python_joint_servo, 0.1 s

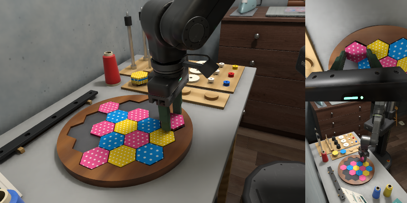R joints -28 59 79 -4 46 53, 574 183 36, -3 -7 -100, 38 92 -7, 54. Torso joints 508. Camera 556 608 334, 12 -85 -51, -99 -10 -7
arm.servo_j([-0.481, 1.021, 1.374, -0.065, 0.802, 0.921])
arm.gripper.move(0.054)
torso.move(0.508)

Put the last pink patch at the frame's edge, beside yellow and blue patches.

arm.servo_j([-0.476, 1.015, 1.390, -0.050, 0.768, 0.907])
arm.gripper.move(0.049)
